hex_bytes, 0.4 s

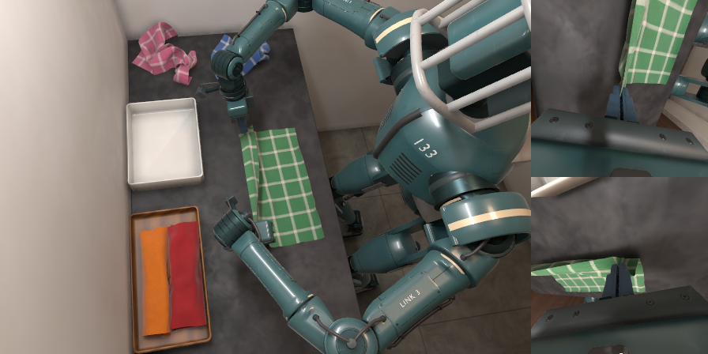R -3 981 600, 20 95 -24, -13 26 96, 2. L 43 980 278, 29 94 16, 94 -31 13, 2. Camera 1063, 5 91 42, 100 -6 0

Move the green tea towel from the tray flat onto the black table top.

9888468EA797832800FFF7E46598A07FE7E57F8FFF
